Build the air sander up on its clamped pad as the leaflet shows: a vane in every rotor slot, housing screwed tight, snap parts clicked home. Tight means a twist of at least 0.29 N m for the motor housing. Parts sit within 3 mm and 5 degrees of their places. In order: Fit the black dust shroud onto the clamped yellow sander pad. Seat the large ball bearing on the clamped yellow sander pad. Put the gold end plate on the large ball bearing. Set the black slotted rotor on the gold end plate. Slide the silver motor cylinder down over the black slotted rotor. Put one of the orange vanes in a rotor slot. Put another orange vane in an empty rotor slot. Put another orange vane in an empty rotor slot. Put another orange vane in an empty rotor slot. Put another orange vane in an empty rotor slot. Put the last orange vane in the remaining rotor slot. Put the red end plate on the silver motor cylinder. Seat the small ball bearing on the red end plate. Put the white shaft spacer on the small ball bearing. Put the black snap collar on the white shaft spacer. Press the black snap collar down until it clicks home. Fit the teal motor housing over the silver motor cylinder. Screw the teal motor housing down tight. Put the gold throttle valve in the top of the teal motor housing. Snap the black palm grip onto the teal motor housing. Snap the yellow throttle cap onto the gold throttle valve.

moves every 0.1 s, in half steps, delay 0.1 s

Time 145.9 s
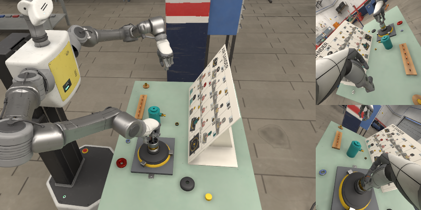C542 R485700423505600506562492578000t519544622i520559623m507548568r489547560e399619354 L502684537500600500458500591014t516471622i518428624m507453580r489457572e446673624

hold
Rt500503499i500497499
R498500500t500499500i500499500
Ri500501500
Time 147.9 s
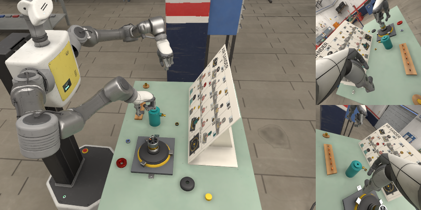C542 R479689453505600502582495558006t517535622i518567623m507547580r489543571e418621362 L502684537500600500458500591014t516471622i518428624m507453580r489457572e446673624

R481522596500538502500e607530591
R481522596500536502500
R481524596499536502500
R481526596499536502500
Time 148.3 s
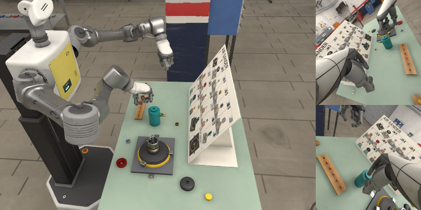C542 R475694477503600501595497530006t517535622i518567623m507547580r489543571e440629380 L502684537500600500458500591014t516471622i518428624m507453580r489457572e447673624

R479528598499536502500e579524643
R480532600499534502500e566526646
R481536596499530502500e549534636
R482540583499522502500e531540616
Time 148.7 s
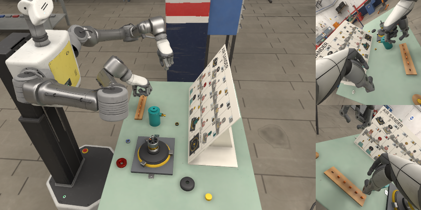C542 R472700495501600500600499506006t517535622i518567623m507547580r489543571e458635410 L502684537500600500458500591014t516471622i518428624m507453580r489457572e446672624

R486540566500516500500e519536590 Le501502498
R489536540500510500500
R494528518
R495516505
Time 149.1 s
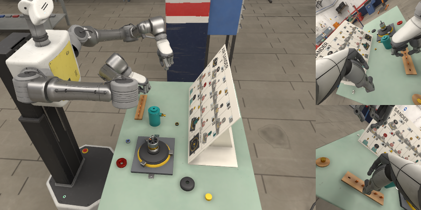C542 R469709513500600499599500490006t517535622i518567623m507547580r489543571e463642430 L502684537500600500458500591014t516471622i518428624m507453580r489457572e447673623

hold
R498498499
hold
hold
hold
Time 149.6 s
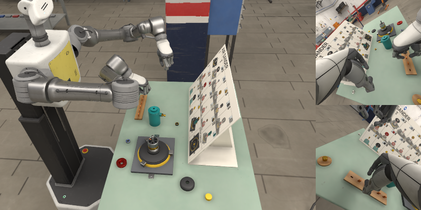C542 R469712514500600499599500490006t517535622i518567623m507547580r489543571e463644432 L502684537500600500458500591014t516471622i518428624m507453580r489457572e446673624

R499498496
hold
R497498497
hold
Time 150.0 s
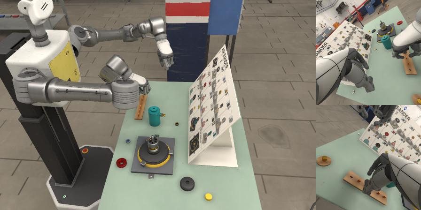C542 R469712514500600499600500490006t517535622i518567623m507547580r489543571e463644431 L502684537500600500458500591014t516471622i518428624m507453580r489457572e446673624

hold
R499516502502500500500
R500532506
R498540507502502500500
R497536505
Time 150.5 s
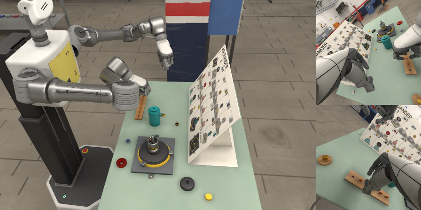C542 R469715514500600500600500490006t517535622i518567623m507547580r489543571e463647432 L502684537500600500458500591014t516471622i518428624m507453580r489457572e446673624

R499530502
R498524500e499512504
R498514499
hold
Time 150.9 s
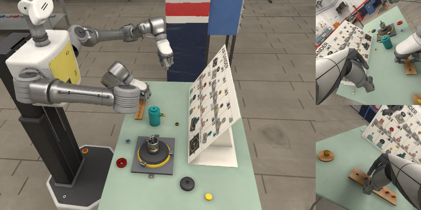C542 R469722515500600500599500489006t517535622i518567623m507547580r489543571e462652433 L502684537500600500458500591014t516471622i518428624m507453580r489457572e446673624

hold
Rt500501500i500499500
Rt500504500i500496500
hold
Rt500504500i500495500
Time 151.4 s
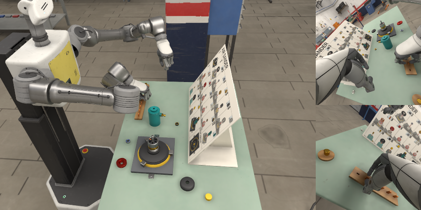C542 R469723515500600501599500489003t517537622i519565624m507547580r489543571e462652433 L502684537500600500458500591014t516471622i518428624m507453580r489457572e446673624

Rt501504500i501495500
Ri501495500
Rt501504501i501495500
Rt500504501i500495500
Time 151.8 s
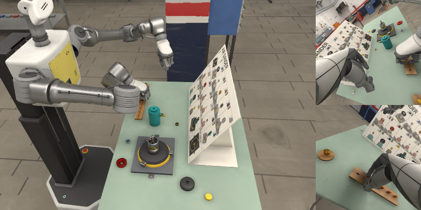C542 R469723515500600501599500489000t518541622i520560624m507547580r489543571e462652433 L502684537500600500458500591014t516471622i518428624m507453580r489457572e446673624

Rt500500499i500499499
Rt500502498i500497497m500500499r500500499
Rt500506497i501494496m500500497r500500497
Rt500507498i501493497m500500496
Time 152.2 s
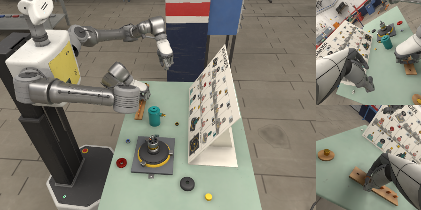C542 R469723515500600500599500489000t518542622i519559623m507547580r489543571e462652433 L502684537500600500458500591014t516471622i518428624m507453580r489457572e446673624

Rt500507498r500500497
Rt500507498m500500497r500500497
Rt500507498m500500497r500500497
Rt500507498i501493497m500500497r500500497
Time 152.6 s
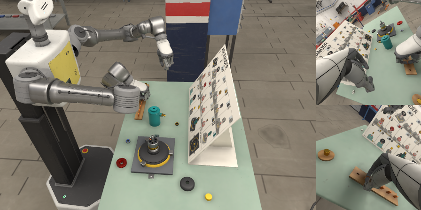C542 R469723515500600500599500489000t518543622i519558623m507547576r489543567e462652433 L502684537500600500458500591014t516471622i518428624m507453580r489457572e446673624

Rt500507497m500500497r500501497
R498496499
R498490499t500507497m500500497r500501497
R498482499
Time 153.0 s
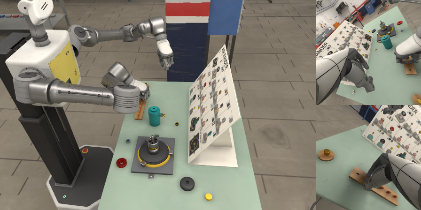C542 R469723515500600501599500489000t518543622i519558624m507547572r489544563e462652433 L502684537500600500458500591014t516471622i518428624m507453580r489457572e446673624

R499474496t500507497m500501497r500501498
R500464492
R502452475
R507444453500500498500t500507497m500501499r500501499e497458453
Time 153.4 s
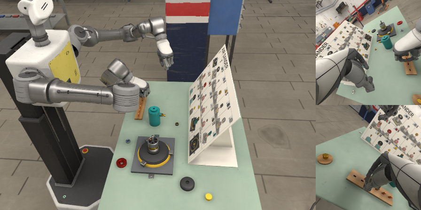C542 R470716514500600501599500489000t518543622i519558624m507548568r489545561e463649432 L502684537500600500458500591014t516471622i518428624m507453580r489457572e446673624

R511442429500502498500t500507497e490448428
R515444414500502498500t500507497
R517452405500502498500t500507497
R518458401498502499500t500507497
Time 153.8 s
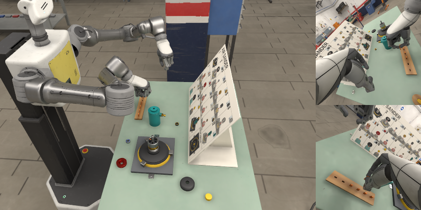C542 R473704499502600501599498488000t518543622i519558624m507549568r489546560e460639417 L502684537500600500458500591014t516471622i518428624m507453580r489457572e446672624

R518464399498504499500t500507497e457466395
R517464397499504496500t500507497e447468398
R518466399t500507497e440472400
R520466398499502496500t500507497e433472407
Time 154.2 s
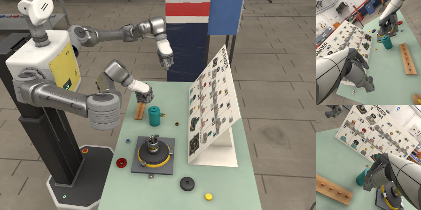C542 R477697477504600500599496486000t518543622i519558624m507549568r489546560e451632395 L502684537500600500458500591014t516471622i518428624m507453580r489457572e446673624

R519468396499504496500t500507497
R517468397t500507497
R517470397498504499500t500507497
R517472397497504497500t500507497e419478434
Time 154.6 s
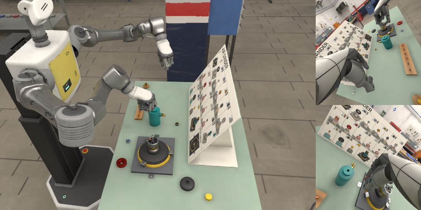C542 R482690455506600500599494485000t518543622i519558624m507549568r489546560e435626375 L502684537500600500458500591014t516471622i518428624m507453580r489457572e446673624

R520476398t500507497e417480440
R519480402500502498500t500507497e418486446
R516492416501502498500t500507497e432496459
R512502433t500507497
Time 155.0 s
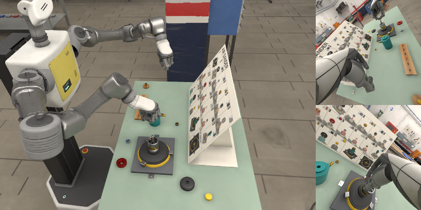C542 R486685433507600499598493483000t518543622i519558624m507549568r489546560e416622361 L501684537500600500458500591014t516471622i518428624m507453580r489457572e446673624

R506520459500502498500t500507497
R501530479t499507497
R500534494t499507497
R500528498t499507497
